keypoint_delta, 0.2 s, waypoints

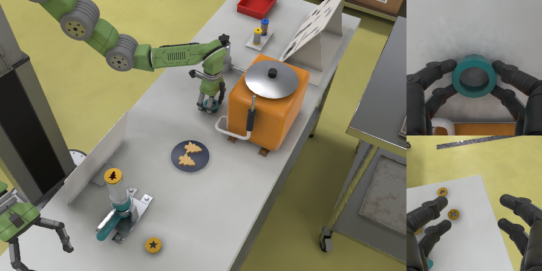R -335 912 344, 59 61 -52, -66 0 -75, 66, tips 18 -41 147, 18 41 147, -18 41 147, -18 -41 146. L 35 1168 1034, 0 100 0, 51 0 86, 44, tips 18 30 146, 18 -30 147, -18 -29 146, -18 29 146. Base. Camera 1187, 0 80 61, 100 0 0

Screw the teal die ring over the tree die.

R500500500503500503497500496t500500500i500500500m500500500r500500500 L500487500493501486509500514t500486496i500521494m500518495r500480494 B500499500
